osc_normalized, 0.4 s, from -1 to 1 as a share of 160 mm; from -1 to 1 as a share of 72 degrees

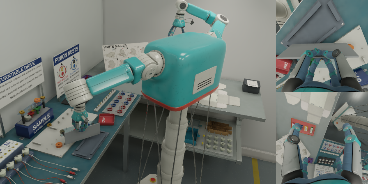R 341 -375 443, 1 1 -100, 0 100 1, 126, tips 0 -73 123, 72 0 123, 0 72 123, -72 0 123. L 304 454 83, 2 1 -100, -54 84 0, 3, tips 0 7 121, 8 0 122, 0 -10 122, -9 0 122. Base. Camera -705 1066 925, 62 -64 -46, -70 -71 5

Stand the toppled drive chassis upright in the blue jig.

[0.000, 0.000, 0.000, 0.000, 0.000, 0.000, -1.00, 0.000, 0.000, 0.000, 0.000, 0.000, 0.000, 0.000, 0.000, 0.000, 0.000, 0.000, 0.000, -0.034, 0.003, 0.020, -0.013, -0.051, 0.000, 1.00, 0.000, 0.000, 0.000, 0.000, 0.000, 0.000, 0.000, 0.000, 0.000, 0.000, 0.000, 0.000, 0.000, 0.000, 0.000]
